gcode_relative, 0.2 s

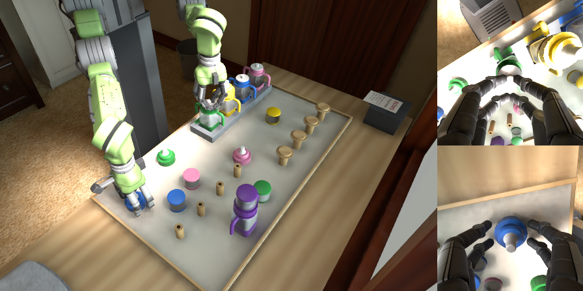R 391 -388 30, 0 0 -100, -99 16 0, 61, tips 19 -38 147, 18 38 147, -18 38 147, -18 -38 147. L 372 -29 138, 0 0 -100, 49 87 0, 9, tips 18 12 146, 18 -13 146, -18 -6 146, -18 6 146. Base. Camera 883 -626 760, -43 54 -72, 78 62 0

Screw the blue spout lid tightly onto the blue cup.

T1 G91 G1 X0.0 Y0.0 Z0.0 A0.0 B0.0 C0.0 S46.9
T1 M100 (thumb) 0.0 9.1 0.0
T1 M100 (index) 0.0 -8.8 0.0
T1 M100 (middle) 0.0 -8.7 0.0
T1 M100 (ring) 0.0 8.7 0.0
T2 G91 G1 X0.0 Y0.0 Z0.0 A0.0 B0.0 C0.0 S0.0
T2 M100 (thumb) 0.0 6.1 3.1
T2 M100 (index) 0.0 -8.7 3.9
T2 M100 (middle) 0.0 -7.5 4.2
T2 M100 (ring) 0.0 7.5 4.2
